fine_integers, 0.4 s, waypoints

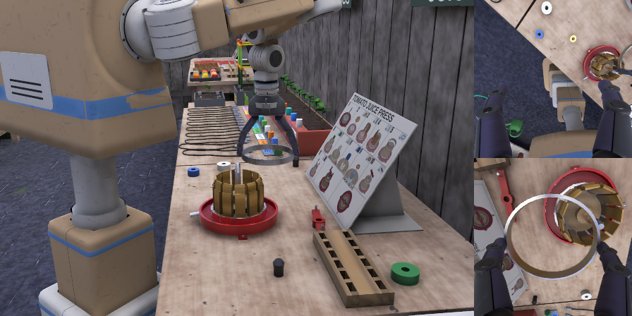R 372 -221 187, 1 0 -100, -54 84 -1, 126, tips 0 -75 146, 0 71 147. L 397 105 421, 0 0 -100, 0 -100 0, 126, tips 0 75 146, 0 -74 147. Base. Camera -531 -883 533, 73 61 -31, 64 -77 -2
37179,-22084,18690,-8825,30038,-34,12610,0,-7471,14589,0,7105,14693,39676,10461,42125,-31393,9,43,12610,0,7456,14602,0,-7402,14656,0,0,0

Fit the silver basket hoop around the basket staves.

31563,-17813,16946,-14701,27766,44,11416,0,-5464,15152,0,4127,15193,39680,10499,42121,-31404,10,40,12610,0,7455,14602,0,-7402,14656,-5,-8,-1
